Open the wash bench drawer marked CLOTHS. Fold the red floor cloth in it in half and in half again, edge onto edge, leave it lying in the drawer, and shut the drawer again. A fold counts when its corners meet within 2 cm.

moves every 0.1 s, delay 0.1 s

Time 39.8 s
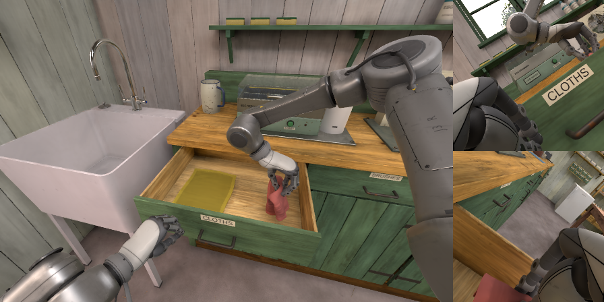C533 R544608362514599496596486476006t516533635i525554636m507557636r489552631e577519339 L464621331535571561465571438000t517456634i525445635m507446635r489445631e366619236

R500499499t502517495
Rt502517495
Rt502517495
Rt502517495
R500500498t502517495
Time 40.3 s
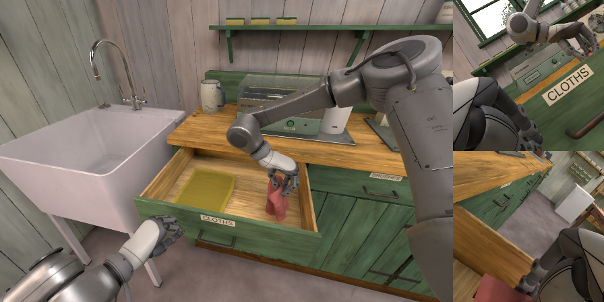C533 R544608362514599496596486476006t516533635i525554636m507557636r489552631e577519339 L464621331535571561465571438000t517456634i525445635m507446635r489445631e366619236

R499504496500500499500t502517495
R498509495500500498500t502517495
R496514496499500497500t502517495
R494516498499500496500t502517495
R492513505499500496500t502517495
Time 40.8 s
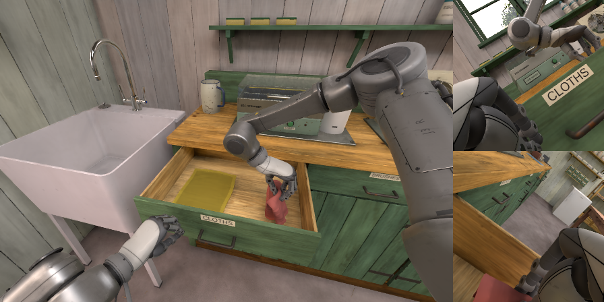C533 R543613361517598495595482476006t516534635i525554636m507557636r489552631e574521340 L464621331535571561465571438000t517456634i525445635m507446635r489445631e366619236

R490508512499500496500t502517495
R490506514499500496500t502517496
R490506514499500496500t502517496
R492505512500500496500t502517495m499495498
R494503509t502517495
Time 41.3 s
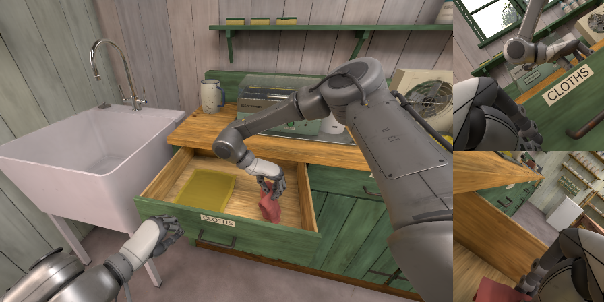C533 R538617368525597493594474476006t516534635i525554636m507557636r489552631e563528344 L464621331535571561465571438000t517456634i525445635m507446635r489445631e367619236

R497501504500499499500t502517495
Rt502517496
R501500499501500500500t502517496
Rt502517495
R500499499t502517495i498491497m500494498
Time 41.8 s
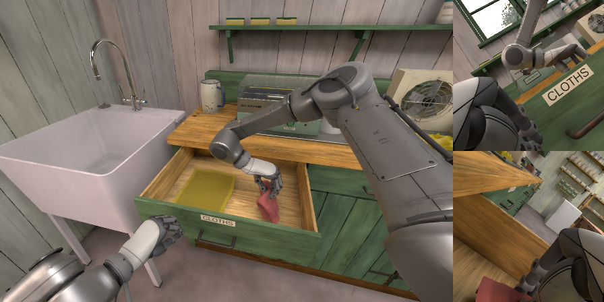C533 R537618370527596493593473476006t516534635i525555636m506557636r489552631e559530345 L464621331535571561465571438000t517456634i525445635m507446635r489445631e367619236

Rt502517495m500494497
Rt502517495
Rt502517495
R500500500t502517495
R496503501499500498500t502517495
R490506503499500496500t502517495
R483510506499500494500t502517495
R477514508498500492500t502517495
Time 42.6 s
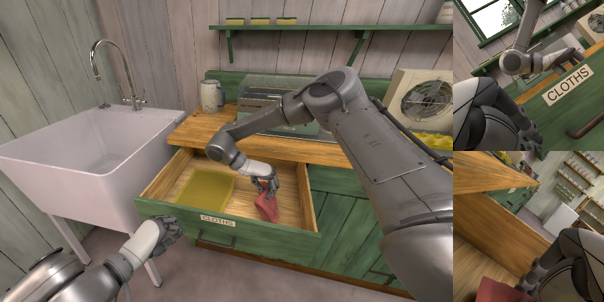C533 R533620371530595492592469477005t516535635i525555636m507557636r489552631e555532346 L464621331535571561465571438000t517456634i525445635m507446635r489445631e366619236

R475516508498500492500t502517495e450520500
R475515508499499492500t502517495e449520497
R476512508500499493500t502516495e457525496
R478512507499500495500t502516495
R480511505t502516495
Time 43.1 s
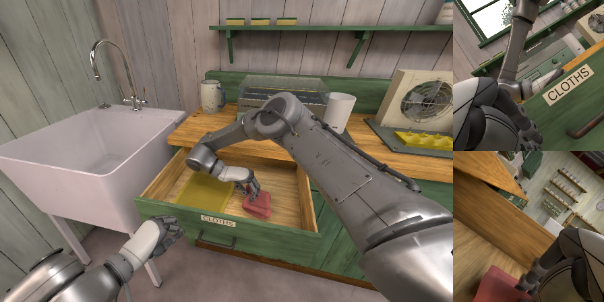C533 R521628376544589489586455478005t516535635i525556636m507557636r489552631e532544346 L464621331535571561465571438000t517456634i525445635m507446635r489445631e367619236

R482509504500499499500t502516495
R486507503t502516495e478513493
R489505502501500500500t502516495e481510494
R494502501t502516495
R499500500t502516495
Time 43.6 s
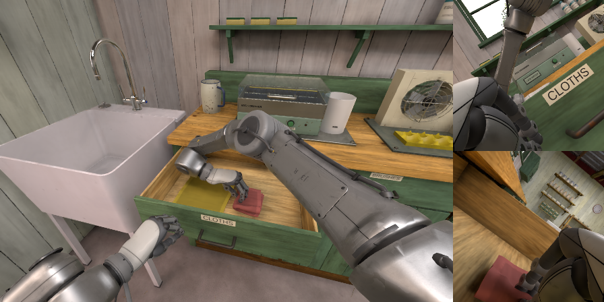C533 R512632378546588488585453478005t516535635i525556636m507557636r489552631e520553343 L464621331535571561465571438000t517456634i525445635m507446635r489445631e367619236

Rt502516495
Rt502516495
R501499499t502516495
Rt502516495
Rt502516495
R502499499t502516495
Rt502516495
Rt502516496
R501499499t502516496
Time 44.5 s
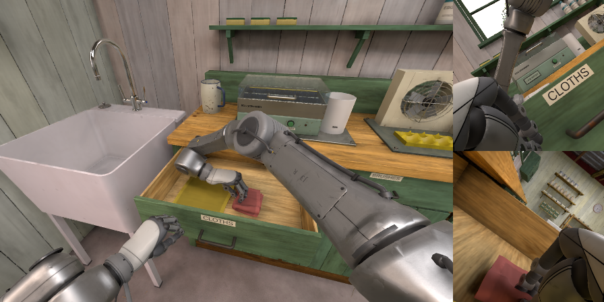C533 R512632378545588488586453478005t516535635i525556636m507557636r489552631e519553343 L464621331535571561465571438000t517456634i525445635m507446635r489445631e367619236

Rt502516495
Rt502516495
R502499499500502501500t502516495
R503499498501505503500t502516495
R504500497501508504500t502516495
R504500497501508504500t502516495
R503499498501506503500t502516495
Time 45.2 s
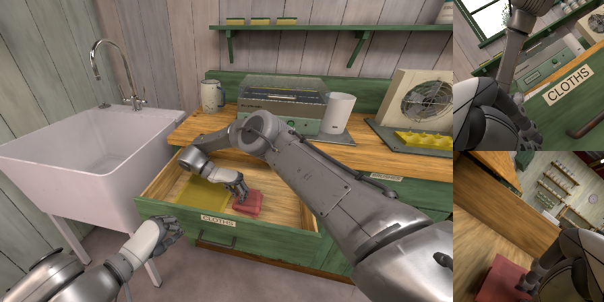C533 R513633377541590486585457470005t516535635i525555636m507557636r489552631e522553344 L464621331535571561465571438000t517456634i525445635m507446635r489445631e367619236

R502499498501503502500t502517495
Rt502517495
R501499499500501500500t502517495
Rt502517495
Rt502517495
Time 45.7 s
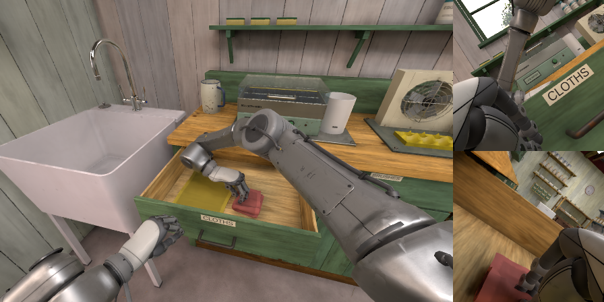C533 R513632377538591485585459466005t516535635i525555636m507557636r489552631e524552345 L464621331535571561465571438000t517456634i525445635m507446635r489445631e367619236

R501499499500500501500t502517495
R501499499501500503500t502517495
R502498499502500505500t502517495
R502497499503499508500t502517495
R502496498504499511500t502517495
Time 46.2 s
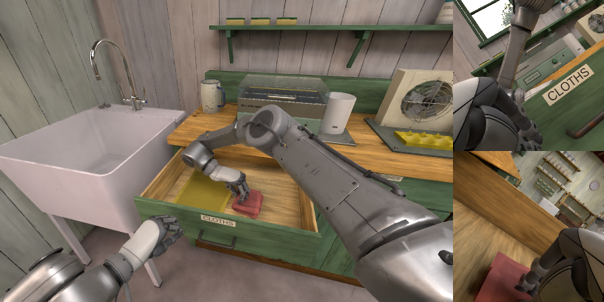C533 R513632377533593487587464466005t516535635i525555636m507557636r489552631e527550345 L464621331535571561465571438000t517456634i525445635m507446635r489445631e367619236

R502495498505500514500t502517495
R502495498506500515500t502517495
R502495498506499515500t502517495
R502495498505499514500t502517496
R502495498504500513500t502517496
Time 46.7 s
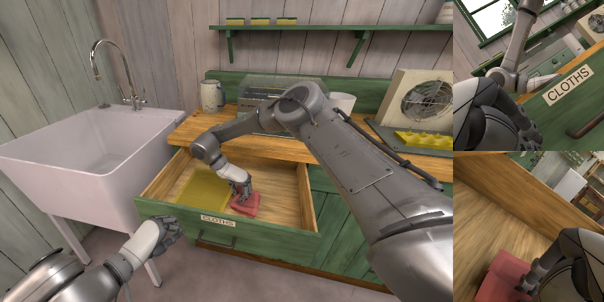C533 R512631377508600497593491465005t516534635i525555636m507557636r489552631e541539347 L464621331535571561465571438000t517456634i525445635m507446635r489445631e367619236

R501496499503500510500t502518495
R501497499502500506500t502518495
R501498499501500504500t502518495
Rt502518495
Rt502518495
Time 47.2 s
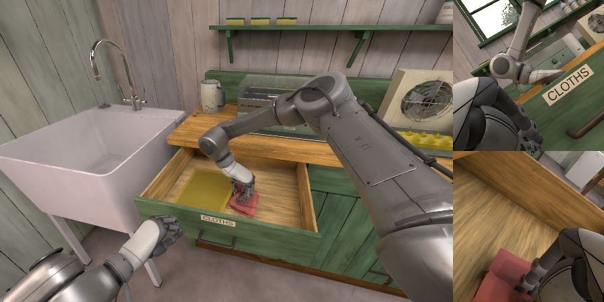C533 R512629377494600502594506465005t516534636i525555636m507557636r489551631e552534347 L464621331535571561465571438000t517456634i525445635m507446635r489445631e367619236

Rt502518495
Rt502518495
R501500499t502518495
R502501499t502518495
R503502499t502518495
R503502498t502518495
R502502498t502515495i499493497m500497498r500502501
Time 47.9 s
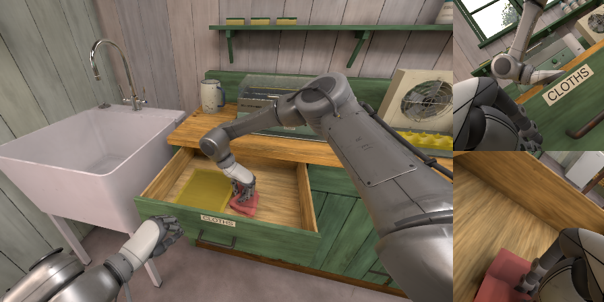C533 R513630377494600502594506465005t516534636i525555636m507557636r489551631e552535347 L464621331535571561465571438000t517456634i525445635m507446635r489445631e367619236

Rt500505498i501508502m500507500r500513501
Rt499493498i500517501m500512499r500523501
Rt498488499i499521499m500516499r500526501
Rt498486500i499518498m500515500r500514499
Rt499493500i499509498m500510500r500506499
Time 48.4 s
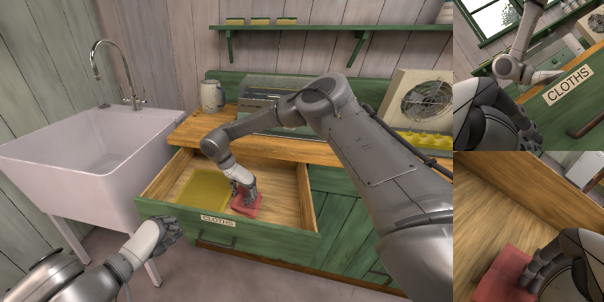C533 R513631376494600502594506465030t515526634i525573636m507572635r489577633e552535347 L464621331535571561465571438000t517456634i525445635m507446635r489445631e367619236

Rt500498500i500503500r500501499
hold
hold
R501498500i500499500
hold
R501498499
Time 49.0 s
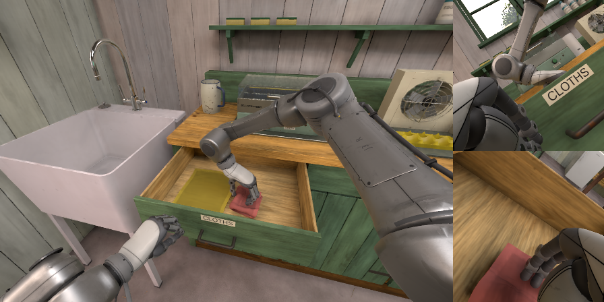C533 R513631377494600502594506465040t514522634i525579636m507579635r489579631e553535347 L464621331535571561465571438000t517456634i525445635m507446635r489445631e367619236

R500498499
R500498499
R500498499
R501497499
R501494499
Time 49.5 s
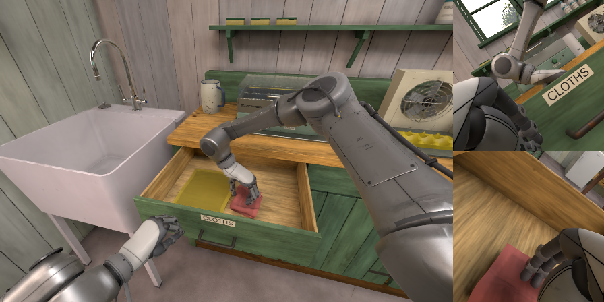C533 R513630376494600502594506465040t514522634i525578636m507579635r489579631e553535347 L464621331535571561465571438000t517456634i525445635m507446635r489445631e367619236

R501489499
R504483499500499500500
R508476498
R515471496500497499500e511478494
R524468494500495498500
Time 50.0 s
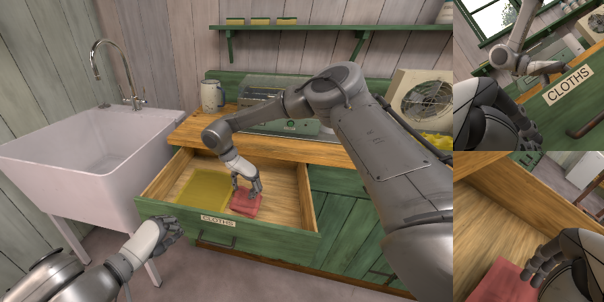C533 R516621376494600502594506467040t514522634i525578636m507579635r489579631e556530345 L464621331535571561465571438000t517456634i525445635m507446635r489445631e367619236

R532466493499494498500
R537467492499493498500
R538469492499492497500
R535471493499493497500
R527476494499495498500
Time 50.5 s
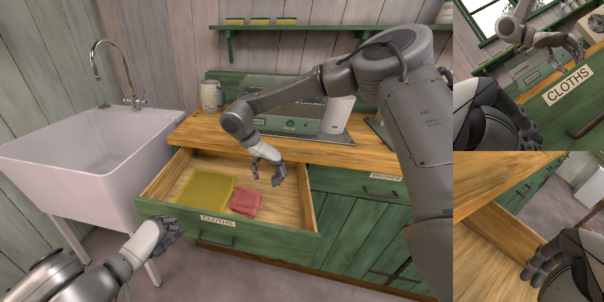C533 R534604372498600501598502479040t514522634i525578636m507579635r489579631e571515339 L464621331535571561465571438000t517456634i525445635m507446635r489445631e366619236

R518484496499496498500
R510491497
hold
hold
hold
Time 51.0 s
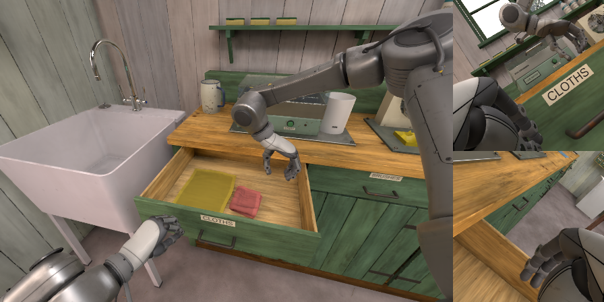C533 R541598371500600500599500484040t514522634i525578636m507579635r489579631e579510334 L464621331535571561465571438000t517456634i525445635m507446635r489445631e366619236

hold
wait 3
L501501503
L502503508e507507505
R500499500 L504504515e512511509
L506505521
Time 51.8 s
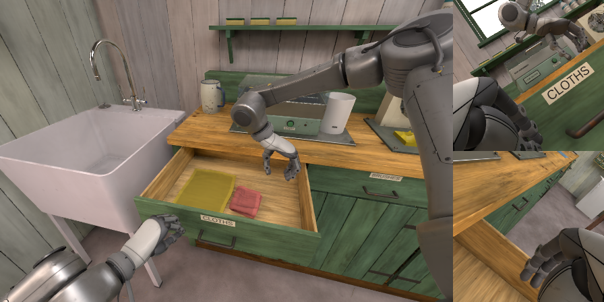C533 R540598371500600500599500484040t514522634i525578636m507579635r489579631e579510334 L465622333535571561465571438000t517456634i525445635m507446635r489445631e368620237

L508503528
L508502535
L510503546
L512503551
R500501501 L512502553
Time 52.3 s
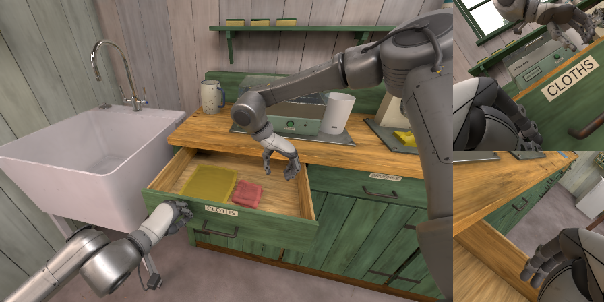C533 R540598372500600500599500484040t514522634i525578636m507579635r489579631e578510335 L469623350535570562465571439000t517457634i525445635m506449634r489449629e374621251

L512502552
L512502551
L512502551
L512501552
L512501552
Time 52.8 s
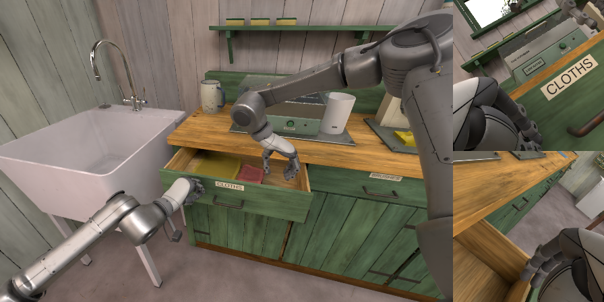C533 R540598371500600500599500484040t514522634i525578636m507579635r489579631e578510335 L476623376535570562465571439000t517457634i525445635m506449634r489449629e383615273

L512502552
L512502551
L512502549
L511502546
L509501538
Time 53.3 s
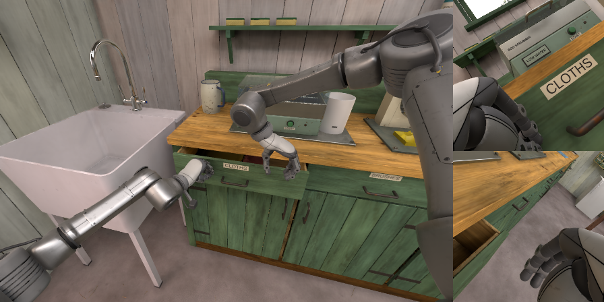C533 R540598371500600500599500484040t514522634i525578636m507579635r489579631e578510335 L482624402535570562465571439000t517457634i525445635m506449634r489449629e396601293

L507501530
L505501522
L504501516
L503501513
L502501511
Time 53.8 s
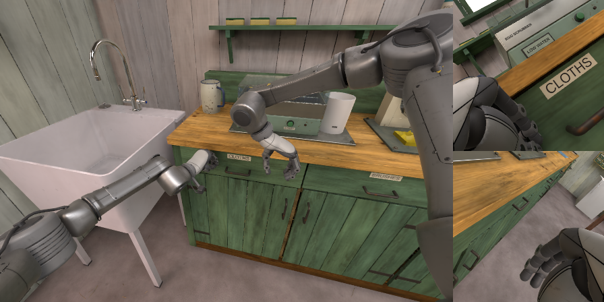C533 R540598371500600500599500484040t514522634i525578636m507579635r489579631e578510334 L486624416535570562466571439000t517457634i525445635m506449634r489449629e406590304

hold
R500500500 L500502504
L499502500
L498502493
L495500480t499502500i501495501m500490503r500490503
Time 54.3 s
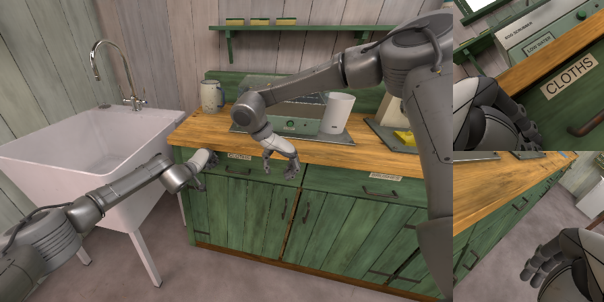C533 R540598371500600500599500484040t514522634i525578636m507579635r489579631e578510335 L486624418535570562466572439000t517457634i524445635m506451633r489451628e407590305

L493496468t497516501i501484502m500482503r500482503
L490493462t496522500i501475500m500472501r500473501
L491492464500500500500t497521499i499481499m500480499r500479500
R500499499 L493495473t498512499i499486499m500487499r500488499
L496497483r500495499
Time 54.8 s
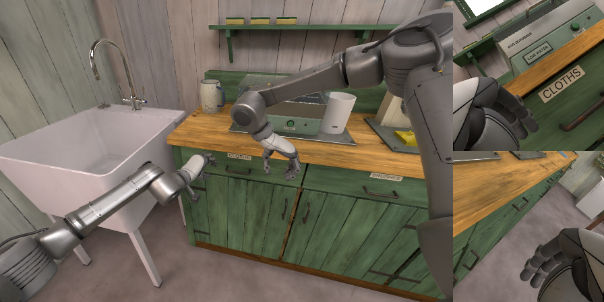C533 R540598371500600500599500484040t514522634i525578636m507579635r489579631e579510334 L482622403534571562466571438038t514477634i525423636m507421636r489421632e396600293

L498498492i500497500m500497500
L499499497
hold
hold
hold
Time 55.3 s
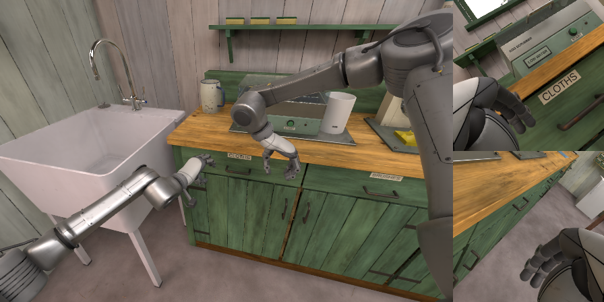C533 R540598371500600500599500484040t514522634i525578636m507579635r489579631e578510334 L481622398535571562465571438050t513482634i525417635m507416636r489416631e393603290

hold
L500499498
hold
hold
hold
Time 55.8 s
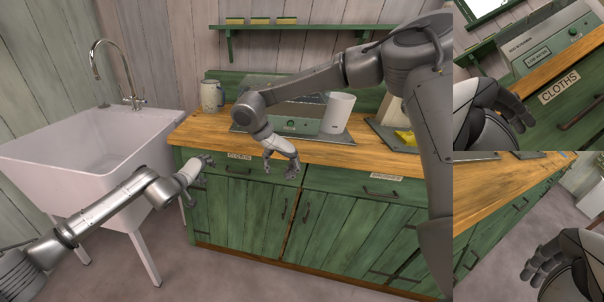C533 R540598371500600500599500484040t514522634i525578636m507579635r489579631e578510334 L481622398535571562465571438050t513482634i525417635m507416636r489416631e393603290

done
